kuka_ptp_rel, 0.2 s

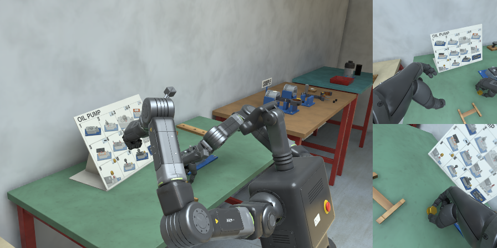R joints 133 14 -89 111 77 -80 79, 481 74 18, 0 0 -100, 93 38 0, 8, tips 15 29 124, 16 60 125, 6 44 70, -10 40 61, -21 40 55. L joints 3 109 69 97 115 -89 52, 458 331 259, 8 -50 -86, -99 -17 1, 70, tips 15 -4 125, 24 -89 126, 6 -89 126, -10 -40 66, -22 -39 60. Torso joints 79. Base. Camera -257 1145 714, 54 -78 -33, -81 -58 5

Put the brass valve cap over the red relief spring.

R: PTP_REL {A1 0.71, A2 2.65, A3 2.51, A4 -0.84, A5 3.01, A6 0.40, A7 -6.73}
R: GRIP(0.0)
R: SET_middle({middle_x 0.0, middle_y 0.1, middle_z -1.7})
R: SET_ring({ring_x 0.1, ring_y 0.0, ring_z -2.7})
R: SET_little({little_x -0.2, little_y -0.1, little_z -0.9})
L: GRIP(70.2)
